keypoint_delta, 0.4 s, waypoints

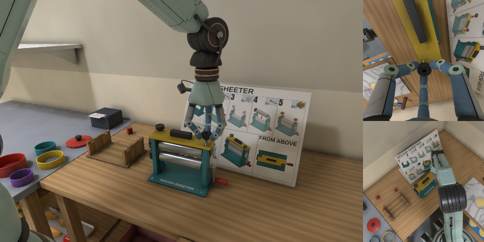R 64 259 521, 2 100 -2, 96 -1 27, 25, tips 0 -19 146, 19 11 146, -18 11 146. Base. Camera 448, -1 39 92, 100 2 0

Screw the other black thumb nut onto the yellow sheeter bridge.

R500511500514500504486500496t500508496i490494496m510494495
